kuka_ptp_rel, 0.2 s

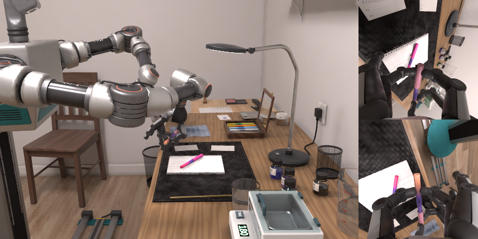R joints 79 16 -84 71 -86 93 76, 540 -26 869, -25 10 -96, -89 36 27, 4, tips 0 -12 129, 23 78 145, 0 10 131, -23 78 145. L joints 104 30 -120 115 -141 47 91, 584 75 867, 64 -33 -69, 66 -23 72, 7, tips 0 15 128, 23 -78 145, 0 -11 131, -23 -88 141. Torso joints 634. Base. Camera 515 -1239 1300, 5 96 -28, 100 -6 -3

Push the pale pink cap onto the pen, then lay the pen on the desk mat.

R: PTP_REL {A1 0.22, A2 -0.08, A3 0.08, A4 -0.03, A5 0.14, A6 0.22, A7 0.09}
R: GRIP(0.0)
L: PTP_REL {A1 0.06, A2 -1.16, A3 0.53, A4 0.13, A5 0.34, A6 1.00, A7 0.70}
L: GRIP(0.0)
SET_torso({t1 -2.8})
